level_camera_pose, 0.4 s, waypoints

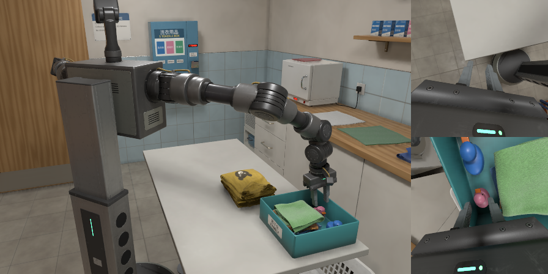R 419 641 1055, 15 99 5, -94 15 -30, 38. L -422 552 1760, 48 88 -3, -13 4 -99, 30. Base. Camera 1533, -1 34 94, 100 2 0
R605660514515599505406515470038 L394638690548588497487504401030 B500500500

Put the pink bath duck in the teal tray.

R604649513513599504405514470038
